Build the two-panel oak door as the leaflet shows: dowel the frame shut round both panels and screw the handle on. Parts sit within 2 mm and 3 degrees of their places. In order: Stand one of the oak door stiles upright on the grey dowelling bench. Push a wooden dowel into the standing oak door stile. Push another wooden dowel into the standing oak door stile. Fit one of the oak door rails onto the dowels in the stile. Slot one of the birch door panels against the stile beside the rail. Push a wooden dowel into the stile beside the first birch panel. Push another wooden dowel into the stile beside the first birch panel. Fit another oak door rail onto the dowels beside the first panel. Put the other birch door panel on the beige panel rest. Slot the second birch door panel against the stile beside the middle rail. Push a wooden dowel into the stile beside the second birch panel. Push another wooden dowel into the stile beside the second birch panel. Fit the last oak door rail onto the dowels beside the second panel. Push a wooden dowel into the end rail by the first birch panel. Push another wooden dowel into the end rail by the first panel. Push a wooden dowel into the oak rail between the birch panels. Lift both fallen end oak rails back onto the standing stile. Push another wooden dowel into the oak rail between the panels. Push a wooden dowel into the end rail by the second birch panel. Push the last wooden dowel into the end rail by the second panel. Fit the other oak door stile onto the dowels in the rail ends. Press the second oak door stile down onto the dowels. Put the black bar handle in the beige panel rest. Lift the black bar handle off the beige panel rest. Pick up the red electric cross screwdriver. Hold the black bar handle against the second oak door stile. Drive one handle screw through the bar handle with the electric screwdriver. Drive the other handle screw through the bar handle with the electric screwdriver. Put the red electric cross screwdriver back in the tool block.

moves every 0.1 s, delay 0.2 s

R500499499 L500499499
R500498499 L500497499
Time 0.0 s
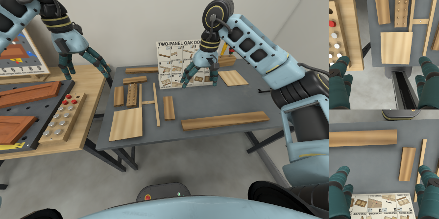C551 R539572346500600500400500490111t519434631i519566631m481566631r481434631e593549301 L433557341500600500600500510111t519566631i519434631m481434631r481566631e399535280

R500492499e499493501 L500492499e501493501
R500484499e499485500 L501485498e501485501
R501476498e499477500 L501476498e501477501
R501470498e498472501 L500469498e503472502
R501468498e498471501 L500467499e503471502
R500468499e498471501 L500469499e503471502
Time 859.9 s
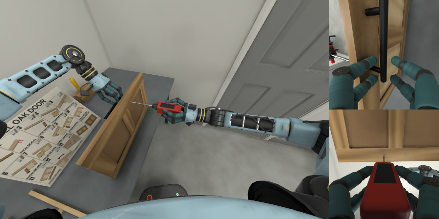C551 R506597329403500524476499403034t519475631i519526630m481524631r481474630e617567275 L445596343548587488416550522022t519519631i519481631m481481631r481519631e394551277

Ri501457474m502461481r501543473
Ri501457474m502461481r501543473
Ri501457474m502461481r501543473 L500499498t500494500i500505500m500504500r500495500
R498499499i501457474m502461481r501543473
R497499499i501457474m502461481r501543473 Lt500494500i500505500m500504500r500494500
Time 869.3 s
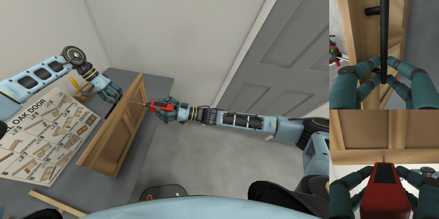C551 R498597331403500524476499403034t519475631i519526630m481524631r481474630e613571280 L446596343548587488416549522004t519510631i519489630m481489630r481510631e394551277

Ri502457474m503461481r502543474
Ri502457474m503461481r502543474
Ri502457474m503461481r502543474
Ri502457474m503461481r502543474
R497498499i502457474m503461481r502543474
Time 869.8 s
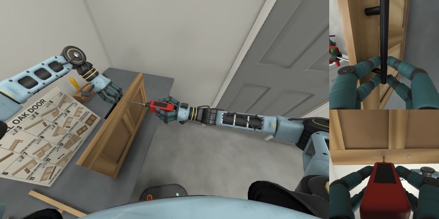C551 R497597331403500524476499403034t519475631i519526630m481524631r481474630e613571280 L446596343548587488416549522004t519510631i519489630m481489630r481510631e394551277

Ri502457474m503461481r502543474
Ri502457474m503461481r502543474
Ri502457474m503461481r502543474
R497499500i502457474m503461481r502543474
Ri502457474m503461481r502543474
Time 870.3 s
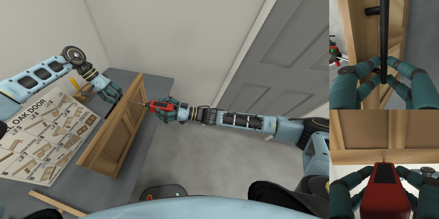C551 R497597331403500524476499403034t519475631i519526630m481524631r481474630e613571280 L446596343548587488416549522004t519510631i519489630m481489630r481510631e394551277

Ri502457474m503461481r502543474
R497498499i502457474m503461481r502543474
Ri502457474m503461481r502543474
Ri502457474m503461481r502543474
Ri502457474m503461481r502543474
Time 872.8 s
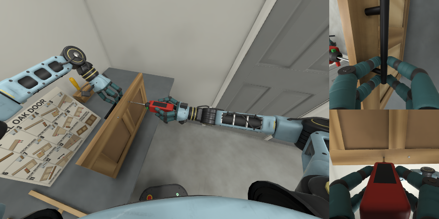C551 R497597331403500524476499403034t519475631i519526630m481524631r481474630e613571281 L446596343548587488416549522004t519510631i519489630m481489630r481510631e394551277

Ri503457474m503461481r503543474
Ri503457474m503461481r503543474
Ri503457474m503461481r503543474
Ri503457474m503461481r503543474 Lt499475486i500537474r500461469
Ri503457474m503461481r503543474
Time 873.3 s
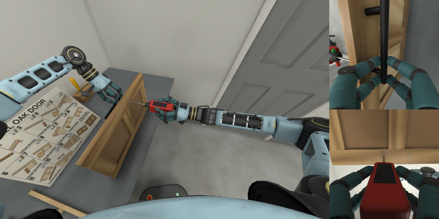C551 R497597331403500524476499403034t519475631i519526630m481524631r481474630e613571281 L446596343548587488416549522004t519510631i519489630m481489630r481510631e394551277

Ri503457474m503461481r503543474
Ri503457474m503461481r503543474
Ri503457474m503461481r503543474
Ri503457474m503461481r503543474
Ri503457474m503461481r503543474
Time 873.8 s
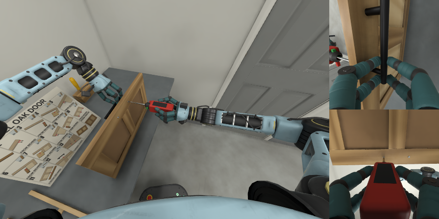C551 R497597331403500524476499403034t519475631i519526630m481524631r481474630e613571281 L446596343548587488416549522004t518510631i519489630m481489630r481510631e394551277

R497499499i503457474m503461481r503543474
Ri503457474m503461481r503543474
Ri503457474m503461481r503543474
R497498500i503457474m503461481r503543474
Ri503457474m503461481r503543474
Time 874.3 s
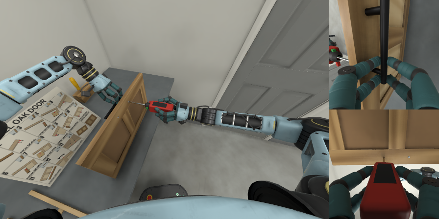C551 R497597331403500524476499403034t519475631i519526630m481524631r481474630e613571281 L446596343548587488416549522004t518510631i519489630m481489630r481510631e394551277

Ri503457474m503461481r503543474
Ri503457474m503461481r503543474
Ri503457474m503461481r503543474
Ri503457474m503461481r503543474
Ri503457474m503461481r503543474
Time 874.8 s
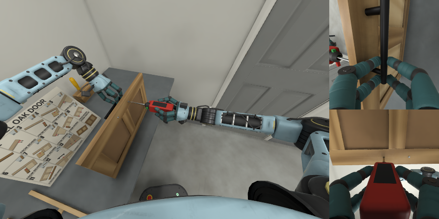C551 R497597331403500524476499403034t519475631i519526630m481524631r481474630e612571281 L446596343548587488416549522004t518510631i519489630m481489630r481510631e394551277

Ri503457474m503461481r503543474
Ri503457474m503461481r503543474
Ri503457474m503461481r503543474
R497498499i503457474m503461481r503543474
Ri503457474m503461481r503543474
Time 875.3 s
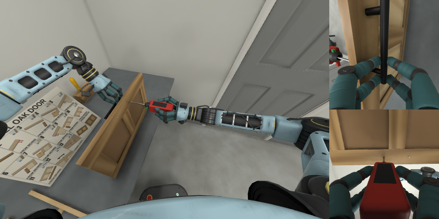C551 R497597331403500524476499403034t519475631i519526630m481524631r481474630e612571281 L446596343548587488416549522004t518510631i519489630m481489630r481510631e394551277

Ri503457474m503461481r503543474
R497499499i503457474m503461481r503543474
Ri503457474m503461481r503543474
Ri503457474m503461481r503543474
Ri503457474m503461481r503543474
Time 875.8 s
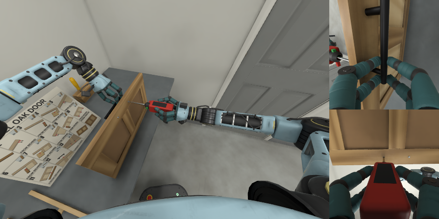C551 R497597331403500524476499403034t519475631i519526630m481524631r481474630e612571281 L446596343548587488416549522004t518510631i519489630m481489630r481510631e394551277

Ri503457474m503461481r503543474
Ri503457474m503461481r503543474
Ri503457474m503461481r503543474
Ri503457474m503461481r503543474
R497498499i503457474m503461481r503543474
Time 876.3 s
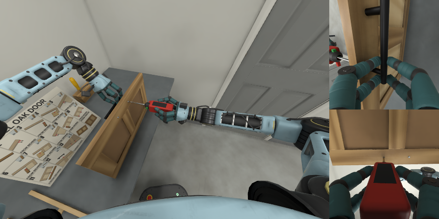C551 R497597331403500524476499403034t519475631i519526630m481524631r481474630e612571281 L446596343548587488416549522004t518510631i519489630m481489630r481510631e394551277

Ri503457474m503461481r503543474
Ri503457474m503461481r503543474
Ri503457474m503461481r503543474
Ri503457474m503461481r503543474
Rt499526491i503457474m503461481r503543474
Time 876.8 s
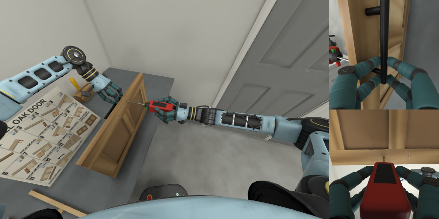C551 R497597331403500524476499403034t519475631i519526630m481524631r481474630e612571281 L446596343548587488416549522004t518510631i519489630m481489630r481510631e394551277

Ri503457474m503461481r503543474
Ri503457474m503461481r503543474
Ri503457474m503461481r503543474
Ri503457474m503461481r503543474 Lt501475486r500461468
Ri503457474m503461481r503543474
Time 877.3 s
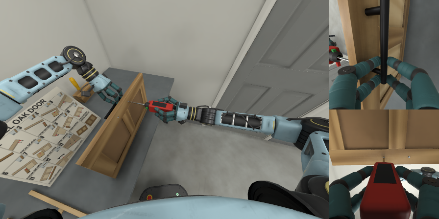C551 R497597331403500524476499403034t519475631i519526630m481525631r481474630e612571281 L446596343548587488416549522004t518510631i519489630m481489630r481510631e394551277

Ri503457474m503461481r503543474
R497498499i503457474m503461481r503543474
Ri503457474m503461481r503543474
Ri503457474m503461481r503543474
Ri503457474m503461481r503543474
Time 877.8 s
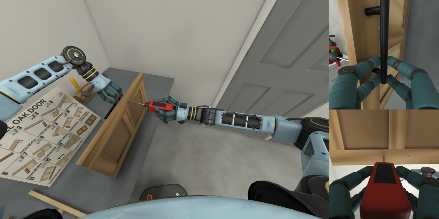C551 R496597331403500524476499403034t519475631i519526630m481525631r481474630e612571281 L446596343548587488416549522004t519510631i519489630m481489630r481510631e394551277

Ri503457474m503461481r503543474
Ri503457474m503461481r503543474
Ri503457474m503461481r503543474
R497499499i503457474m503461481r503543474
Ri503457474m503461481r503543474
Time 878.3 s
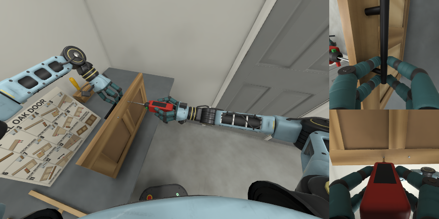C551 R496597331403500524476499403034t519475631i519526630m481525631r481474630e612571281 L446596343548587488416549522004t519510631i519489630m481489630r481510631e394551277

Ri503457474m503461481r503543474
Ri503457474m503461481r503543474
Ri503457474m503461481r503543474
Ri503457474m503461481r503543474
Ri503457474m503461481r503543474
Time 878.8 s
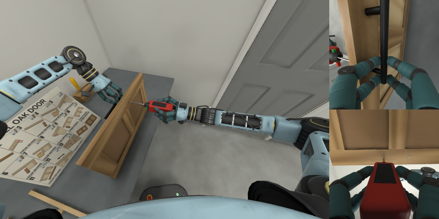C551 R496597331403500524476499403034t519475631i519526630m481525631r481474630e612571281 L446596343548587488416549522004t519510631i519489630m481489630r481510631e394551277

R497498499i503457474m503461481r503543474
Ri503457474m503461481r503543474
Ri503457474m503461481r503543474
Ri503457474m503461481r503543474
Ri503457474m503461481r503543474
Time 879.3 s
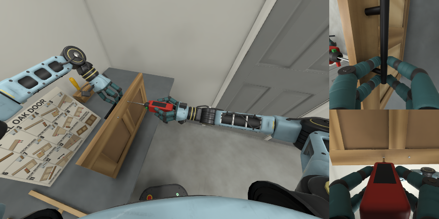C551 R496597331403500524476500403034t518475631i519526630m481525631r481474630e612571281 L446596343548587488416549522004t519510631i519489630m481489630r481510631e394551277

Ri503457474m503461481r503543474
Ri503457474m503461481r503543474
Ri503457474m503461481r503543474
Ri503457474m503461481r503543474
Ri503457474m503461481r503543474
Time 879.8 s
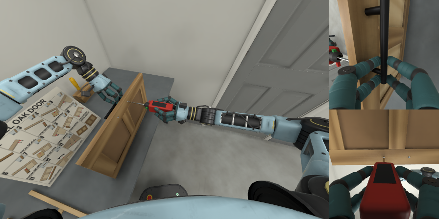C551 R496597331403500524476500403034t518475631i519526630m481525631r481474630e612571281 L446596343548587488416549522004t519510631i519489630m481489630r481510631e394551277

Ri503457474m503461481r503543474
Ri503457474m503461481r503543474
Ri503457474m503461481r503543474
Ri503457474m503461481r503543474
Ri503457474m503461481r503543474
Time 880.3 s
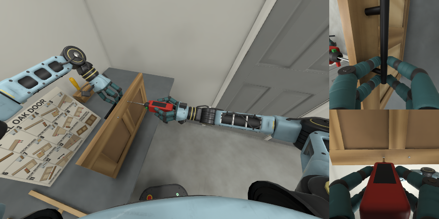C551 R496597331403500524476500403034t518475631i519526630m481525631r481474630e612571281 L446596343548587488416549522004t519510631i519489630m481489630r481510631e394551277

Ri503457474m503461481r503543474
Ri503457474m503461481r503543474
Ri503457474m503461481r503543474
Ri503457474m503461481r503543474
Ri503457474m503461481r503543474
Ri503457474m503461481r503543474
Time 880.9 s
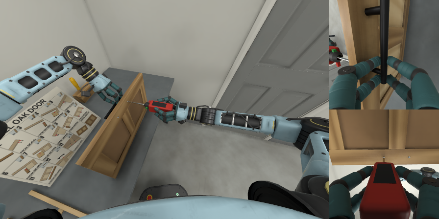C551 R496597331403500524476500403034t518475631i519526630m481525631r481474630e612571281 L446596343548587488416549522004t519510631i519489630m481489630r481510631e394551277

Ri503458474m503460481r503543474
Ri503458474m503460481r503543474
Ri503458474m503460480r503543474
Ri503458474m503460480r503543474 Li500536475r500461467
Ri503458474m503460480r503543474
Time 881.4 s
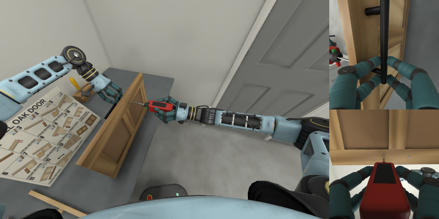C551 R496597331403500524476500403034t518475631i519526630m481525631r481474630e612571281 L446596343548587488416549522004t519510631i519489630m481489630r481510631e394551277

Ri503458474m503460480r503543474
Ri503458474m503460480r503543474
R498499499i503458474m503460480r503543474 L502499498
Ri503458474m503460480r503543474 L501499499
R499499499i503458474m503460480r503543474 L500499499
R501498498i503458474m503460480r503543474
R503499498i503458474m503460480r503543474 L500499499
R505499497i503458474m503460480r503543474
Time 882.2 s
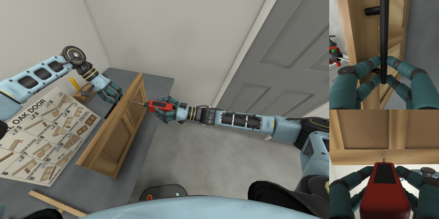C551 R496597331403500524476500403034t518475631i519526630m481525631r481474630e612571281 L446596343548587488416550522005t519510631i519489630m481489630r481510630e394551277

R507499497i503457474m503460480r503543474
R513499495i503457474m503460480r503543474
R522499493i503457474m503460480r503543474
R530499491i503457474m503460480r503543474
R535499491i503457474m503460480r503543474
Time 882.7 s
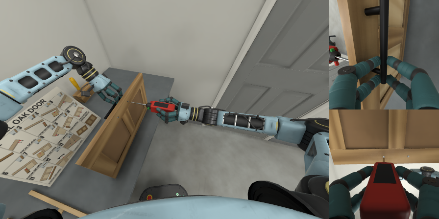C551 R499597330403500524476499403034t518475631i519526630m481525631r481474630e614570279 L446596343548587488416550522005t519510631i519489630m481489630r481510630e394551277

R528499492i503457474m503460480r503543474
R517499495i503457474m503460480r503543474
Ri503458474m503460480r503543474
Ri503458474m503460480r503543474
Ri503458474m503460480r503543474
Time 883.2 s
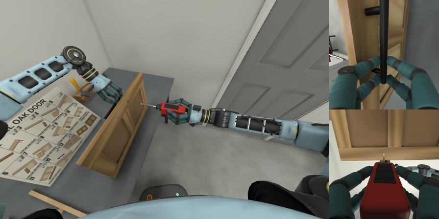C551 R510597327403500524476499403034t518475631i519526630m481525631r481474630e620565272 L446596343548587488416550522005t519510631i519489630m481489630r481510630e394551277

Ri503458474m503460480r503543474
Ri503458474m503460480r503543474 Lt499482492i500528484m500529482r500470480
Ri503458474m503460480r503543474 Lt500495498i500509497m500509496r500490496
Ri503458474m503460480r503543474 Lt500501500i500499500m500499500r500501500
Ri503458474m503460480r503543474 Lt500503500i500497500m500497500r500503500
Ri503458474m503460480r503543474 Lt500504500i500496500m500496500r500504500
Ri503458474m503460480r503543474
Ri503458474m503460480r503543474 Lt500503500r500503500
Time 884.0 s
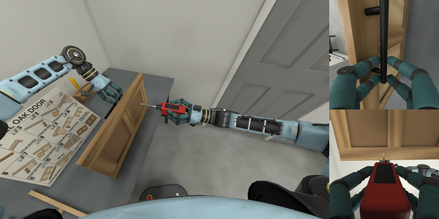C551 R510597327403500524476499403034t518475631i519526630m481525631r481474630e620565272 L446596343548587488416550522010t519512631i519486631m481486631r481512631e394551277

Ri503458475m503460480r503543474 Lt500503500r500503500
Ri503458475m503460480r503543474 Li500499500
Ri503458475m503460480r503543474
Ri503458475m503460480r503543474 Lr500501500
Ri503458475m503460480r503543474 Lm500499501
Ri503458475m503460480r503543474
Ri502458475m503460480r502543474
Ri502458475m503460480r502543474
Ri502458475m503460480r502543474
Ri502458475m503460480r502543474
Ri502458475m503460480r502543474
Ri502458475m503460480r502543474
Ri502458475m503460480r502543474
Ri502458475m503460480r502543474
Ri502458475m503460480r502543474
Ri502458475m503460480r502543474
Ri502458475m503460480r502543474
Ri502458475m503460480r502543474
R505483497i502458475m503460480r502543474 L500499498
R513459496i502458475m503460480r502543474 L500498498
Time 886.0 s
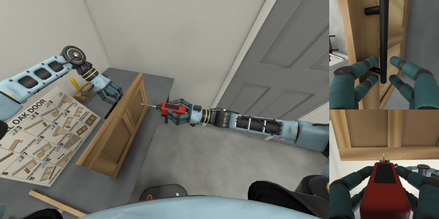C551 R510597327403500524476499403034t518475631i519526630m481525631r481474630e620565272 L446596343548587488416550522018t519517631i519483631m481482631r481517631e394551277

R522440495499501497500t499526490i502458475m503460480r502543474 L498494498
R527434496497502493500i502458475m503460480r502543474 L495489499
R530441499494502488500i502458475m503460480r502543474 L490482500
R531451503491503482500i502458475m503460480r502543474 L486475502
R533460508489505477500i502458475m503460480r502543474 L482466503
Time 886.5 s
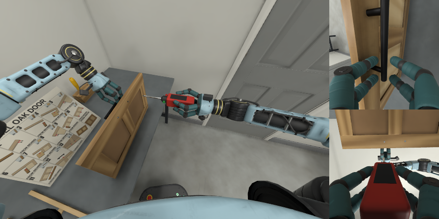C551 R519576326404508525474498403034t518475631i519526630m481525631r481474630e626554261 L444593343548587488416550522018t519517631i519483631m481482631r481517631e394550277

R536465512486507472500i502458475m503460480r502543474 L481456504
R539466515485509469500t500526490i502458475m503460480r502543474 L480447504
R541467516484510467500i502458475m503460480r502543474 L481442504
R541466517484511466500i502458475m503460480r502543474e491479527 L484447502
R541466516484510466500i502458475m503460480r502543474e486472536 L490465501
